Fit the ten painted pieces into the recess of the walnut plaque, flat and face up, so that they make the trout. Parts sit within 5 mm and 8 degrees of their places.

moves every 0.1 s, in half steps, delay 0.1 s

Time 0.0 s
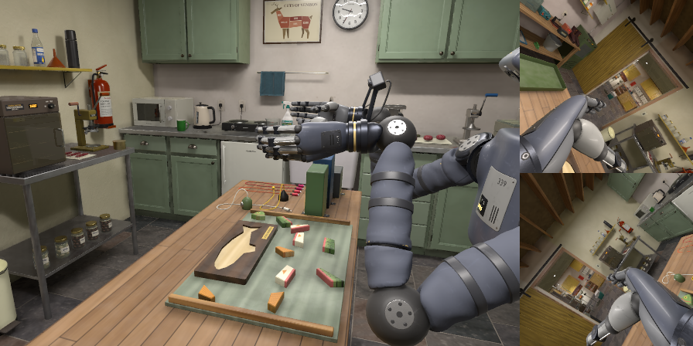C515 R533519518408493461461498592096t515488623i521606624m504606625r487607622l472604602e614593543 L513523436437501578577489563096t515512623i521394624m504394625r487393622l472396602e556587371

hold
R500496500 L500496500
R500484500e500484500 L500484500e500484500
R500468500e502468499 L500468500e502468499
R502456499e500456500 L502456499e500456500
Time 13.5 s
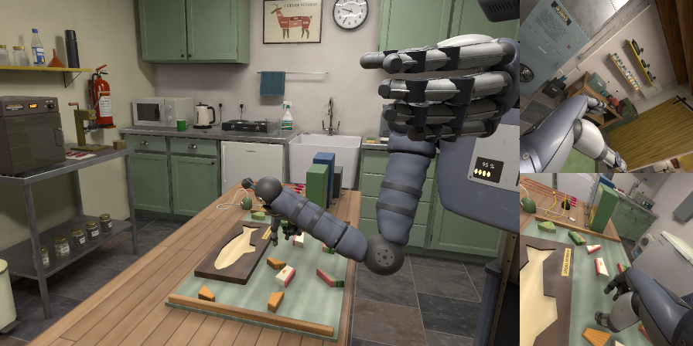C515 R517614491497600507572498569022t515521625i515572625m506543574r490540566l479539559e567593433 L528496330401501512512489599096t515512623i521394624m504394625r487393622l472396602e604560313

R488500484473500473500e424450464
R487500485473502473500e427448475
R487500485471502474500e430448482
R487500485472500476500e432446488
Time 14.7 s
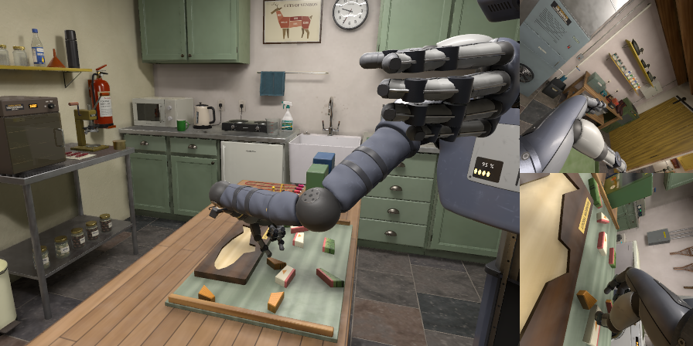C515 R513618481542581459572498570022t515521625i515572625m506543574r490540566l479539559e532564429 L528496330401501512512489599096t515512623i521394624m504394625r487393622l472396602e604560313

hold
hold
hold
R501512502e496494501
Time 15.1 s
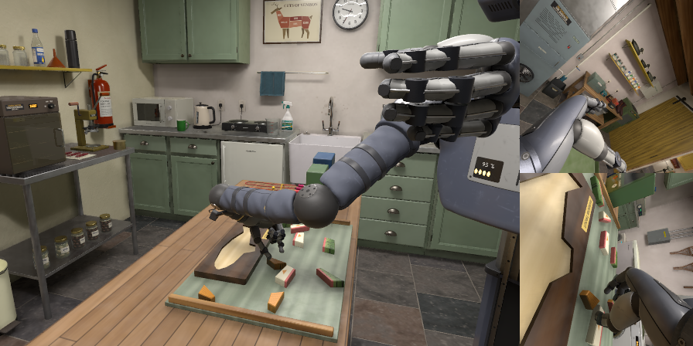C515 R513618481542581460572498570022t515521625i515572625m506543574r490540566l479539559e532564428 L528496330401501512512489599096t515512623i521394624m504394625r487393622l472396602e604560313

R500526500501502502500e491488502
R500528500e491490504
R500524500e494494505
R500518500e494494505
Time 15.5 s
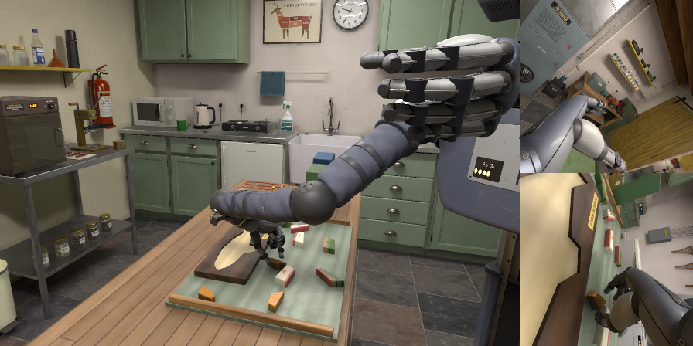C515 R513624481541582460572498569022t515521625i515572625m506543574r490540566l479539559e530562429 L528496330401501512512489599096t515512623i521394624m504394625r487393622l472396602e604560313

R500512500e494492502
hold
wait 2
Rt501506500i500496500
hold
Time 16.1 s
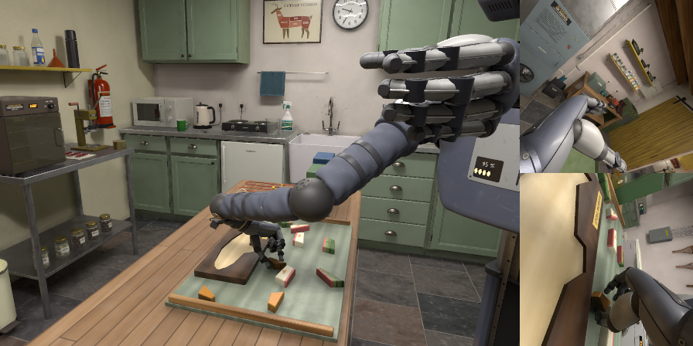C515 R513626481541582460572498569021t515521625i515572625m506543574r490540566l479539559e529561429 L528496330401501512512489599096t515512623i521394624m504394625r487393622l472396602e604560313

Rt500505500i500496500
Rt500505500i500496500
Rt500505500i500496500
Rt500505500i500496500
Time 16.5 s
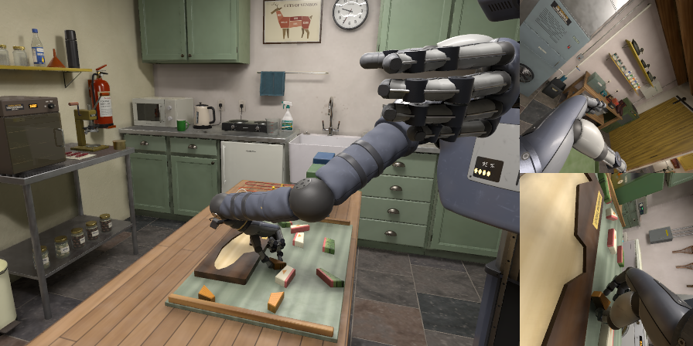C515 R513626481541582460572498569012t515528625i515567625m506543574r490540566l479539559e529561429 L528496330401501512512489599096t515512623i521394624m504394625r487393622l472396602e604560313

Rt500505500i500496500
Rt500503499i500497499
Rt501507498i501493498m500500497r500500497l500500498
Rt500509497i501490497
R500496500t501509497m500500497r500500497l501500497
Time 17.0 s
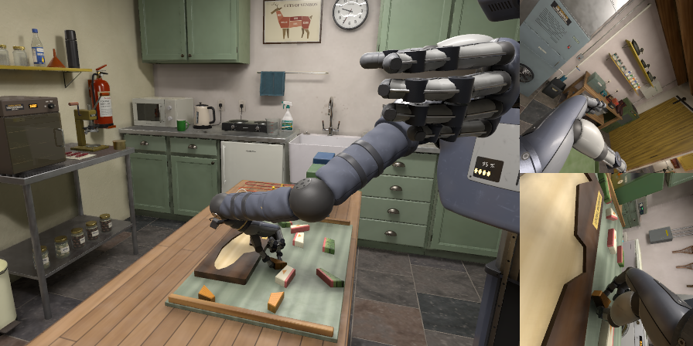C515 R513626481541582460572498569008t515531625i515565625m506543573r490540565l479539558e529561429 L528496330401501512512489599096t515512623i521394624m504394625r487393622l472396602e604560313

R500488500t500510497i501489497m500500497r500500497e494488495
R500480500t501511497m500500497r500500497l501501498e488476491
R502472499m500500497r500500497l500500498e486466488
R500466503500496500500m500500497r500500497l500500498e484460489
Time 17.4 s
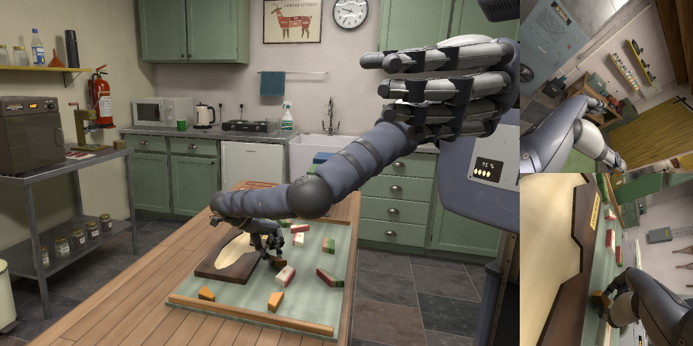C515 R513622481541582460572498569008t515531624i515565625m507544569r490540561l479540555e527556427 L528496330401501512512489599096t515512623i521394624m504394625r487393622l472396602e604560313

R496460511500488500500i502489497m500500497l500500498e489466488
R491462519500478500500m500500497r500501497l500501498e496480488
R489472523500470500500
R487480527502464499500m500501497l500501498
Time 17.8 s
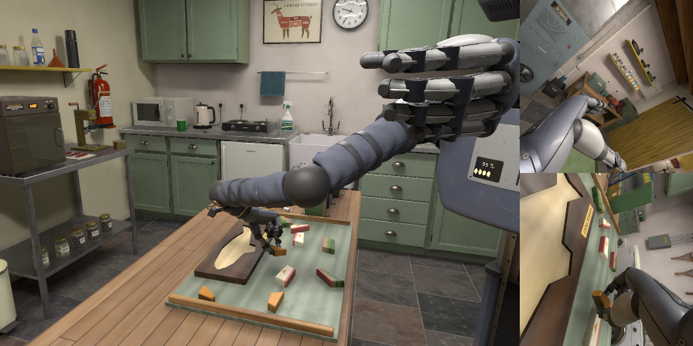C515 R511614485546582466561498579008t515531624i515565625m507544565r490541558l479541553e526551425 L528496330401501512512489599096t515512623i521394624m504394625r487393622l472396602e604560313

R487486527502462499500
R487490527500464500500r500501499l500501499e505494486
R489494528500464500500e497474485
R487496529500464500500e495470486
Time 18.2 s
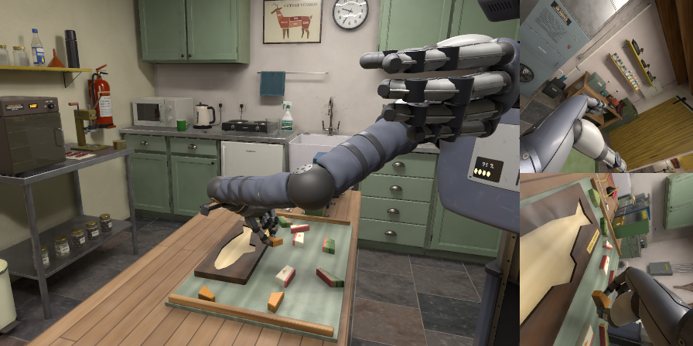C515 R508612492554582481537498593008t515531624i515565625m507545563r490542557l478542551e527549422 L528496330401501512512489599096t515512623i521394624m504394625r487393622l472396602e604560313

R487498527500462500500r499501499e505492484
R487498527500462500500
R489498526501464502500
R490498527501464502500
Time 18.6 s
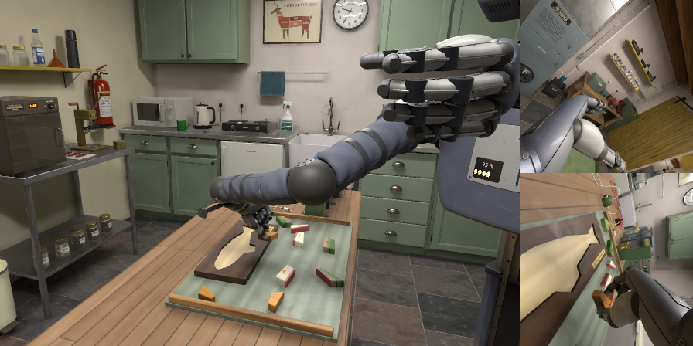C515 R506611498557582494513498599008t515531624i515565625m507545563r490542556l478542551e529549419 L528496330401501512512489599096t515512623i521394624m504394625r487393622l472396602e604560313

R490500527500464500500
R489500528500464500500
R487500527501462502500
R490500527501462502500e509498486
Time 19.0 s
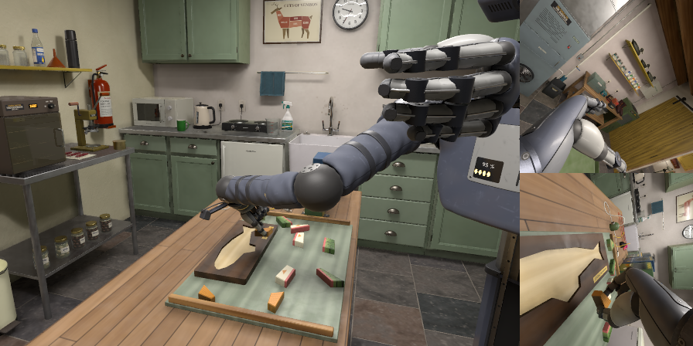C515 R503611504557582510485498599008t515531624i515565625m507545563r490542556l478542551e531551416 L528496330401501512512489599096t515512623i521394624m504394625r487393622l472396602e604560313

R490500527501464502500e504494489
R490500527500464500500
R490500527500464500500
R490500527501464502500
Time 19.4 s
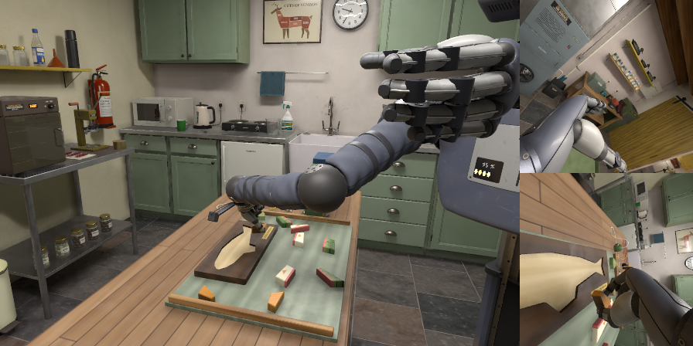C515 R500611512551582527455498589008t515531624i515565625m507545563r490542556l478542551e532549414 L528496330401501512512489599096t515512623i521394624m504394625r487393622l472396602e604560313

R491500529501462502500
R491500529500462500500e479460508
R491500529500462500500
R492500526500466500500
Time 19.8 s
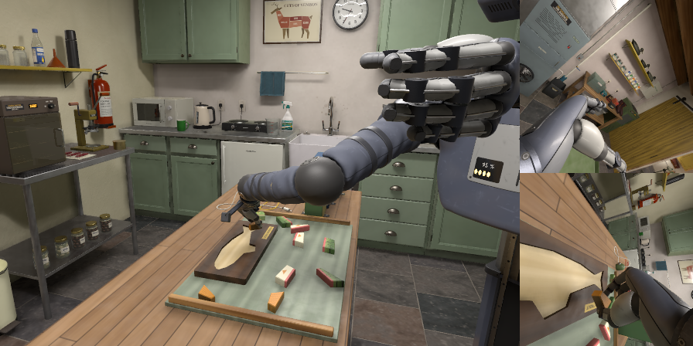C515 R498611518540582540431498573008t515531624i515565625m507545563r490542556l478542551e527541416 L528496330401501512512489599096t515512623i521394624m504394625r487393622l472396602e604560313

R494500522500472500500
R495498521502476499500
R495498524502472499500
R492500523500466500500
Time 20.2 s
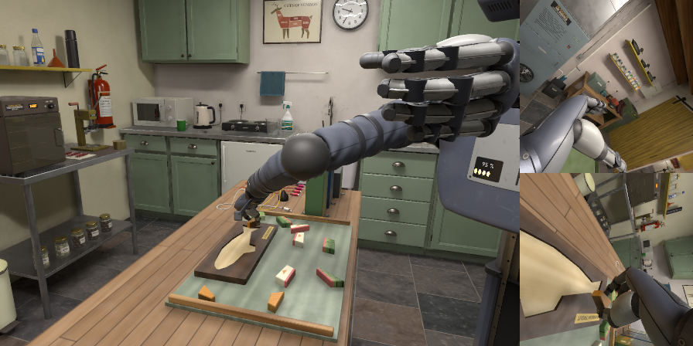C515 R496611524532582548418498558008t515531624i515565625m507545563r490542556l478542551e527543419 L528496330401501512512489599096t515512623i521394624m504394625r487393622l472396602e604560313

R489500526498462501500
R490502530498462501500
R491504532500462503500
R490506530501462502500e526572545
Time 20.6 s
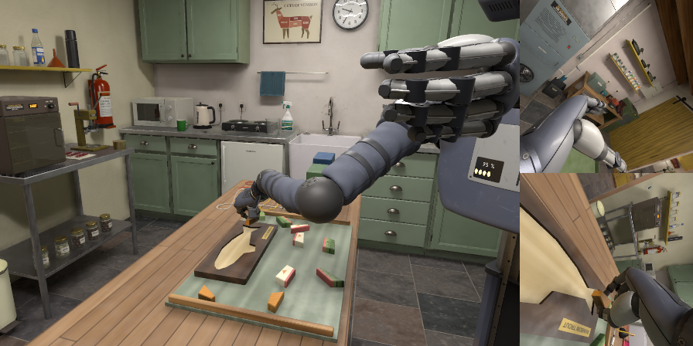C515 R494612529519582554407498536008t515531624i515565625m507545563r490542556l478542551e535565424 L528496330401501512512489599096t515512623i521394624m504394625r487393622l472396602e604560313

R491508529501464502500
R493514525498468501500e516546548
R495520521498476501500e508528538
R497526512500486500500e509520523
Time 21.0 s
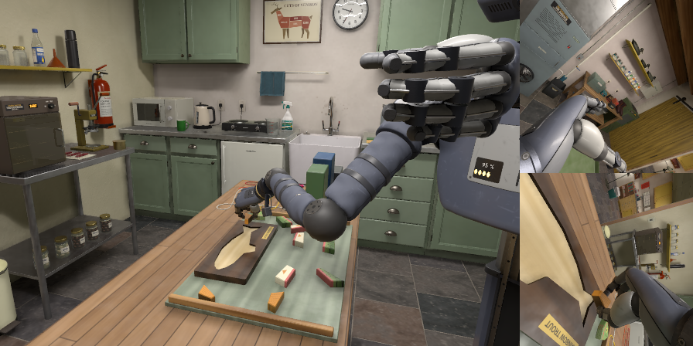C515 R491614535505582557401498511008t515531624i515565625m507545563r490542556l478542551e538575434 L528496330401501512512489599096t515512623i521394624m504394625r487393622l472396602e604560313

R499524506500494500500e511516512
R501514502e506508505
R502506499
hold
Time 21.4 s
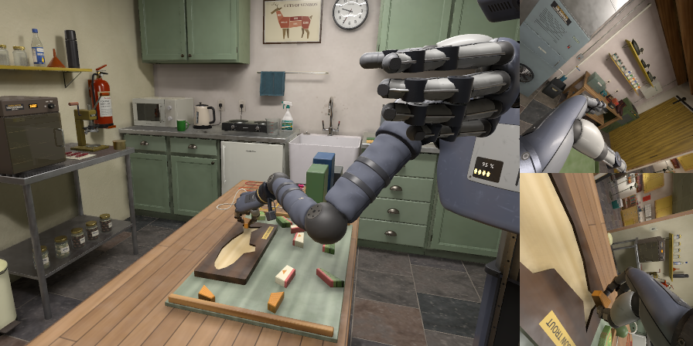C515 R491618537502582557400498506008t515531624i515565625m507545563r490542556l478542551e539577436 L528496330401501512512489599096t515512623i521394624m504394625r487393622l472396602e604560313

R500500500
hold
hold
R502502499
R504504499503502500500
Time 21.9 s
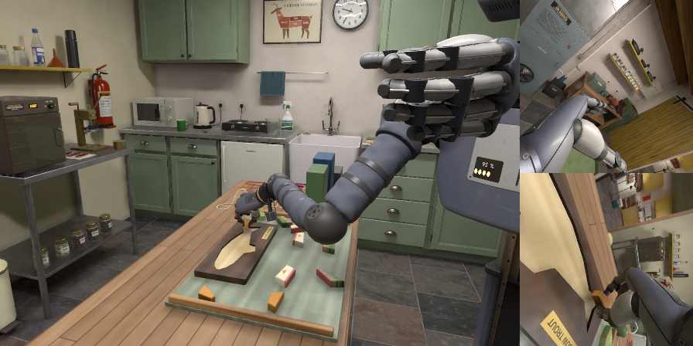C515 R491619536502582557400498507008t515531624i515565625m507545563r490542556l478542551e539577436 L528496330401501512512489599096t515512623i521394624m504394625r487393622l472396602e604560313

R503508500
R500510500
R500512500
R500514500
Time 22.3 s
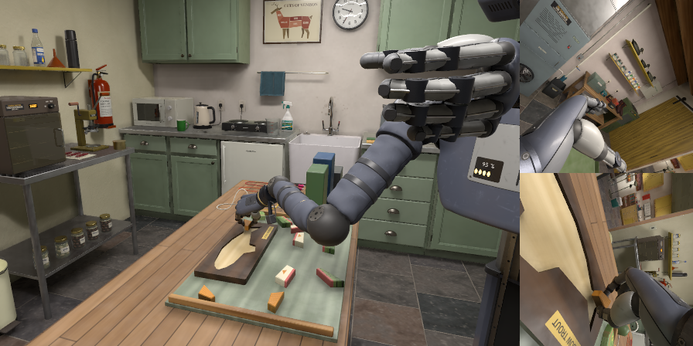C515 R491621537502581558400498507008t515531624i515565625m507545563r490542556l478542551e541578436 L528496330401501512512489599096t515512623i521394624m504394625r487393622l472396602e604560313

R496510508
R492506516
hold
R498502504
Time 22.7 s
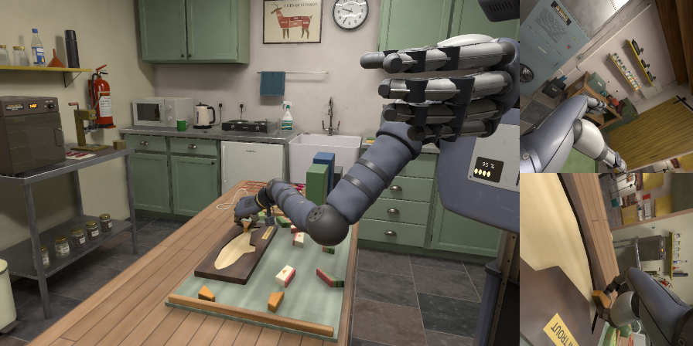C515 R490622539502581558400498507008t515531624i515565625m507545563r490542556l478542551e540579438 L528496330401501512512489599096t515512623i521394624m504394625r487393622l472396602e604560313

hold
hold
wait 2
Rt501506499i501495499
Rt499500500i500500501
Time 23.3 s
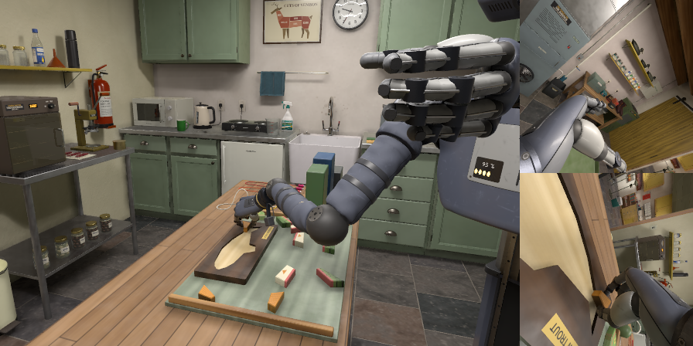C515 R490622539502581558400498507009t516531625i516565625m507545563r490542556l478542551e540579438 L528496330401501512512489599096t515512623i521394624m504394625r487393622l472396602e604560313

R500498500t500499500i500502500
Rt500497500i500503500
Ri500503499
R500496500t500498500
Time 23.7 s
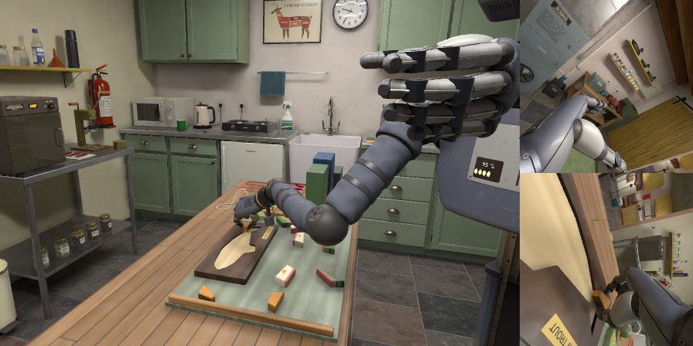C515 R490622539502581558400498507014t515528625i516568625m507545563r490542556l478542551e540579438 L528496330401501512512489599096t515512623i521394624m504394625r487393622l472396602e604560313

R500486500t500497500i499500500m500499503r500499502l500499502
R500476500m500499507r500499504l501498503e488488497
R501454502m500498507r501497505l501498506e482480496
R500436500m500500506r500499506l500500504e476474495
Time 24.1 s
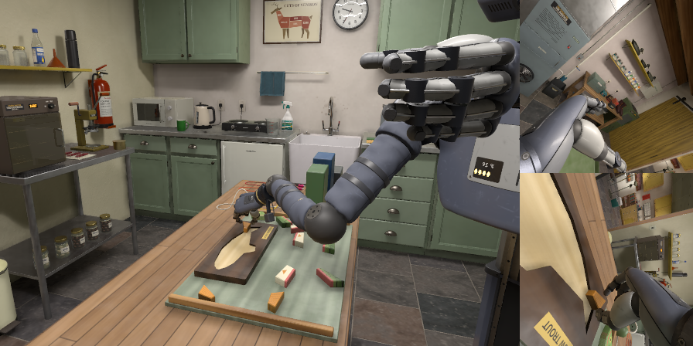C515 R490614539502581558400498507015t515525625i515569625m507543570r490540561l479540556e538576437 L528496330401501512512489599096t515512623i521394624m504394625r487393622l472396602e604560313

R500434500i501500500m500501505l500500503e478474497
R502444499r500501503l500500502e480478497
R501464502r500500502
R501482502r500500502
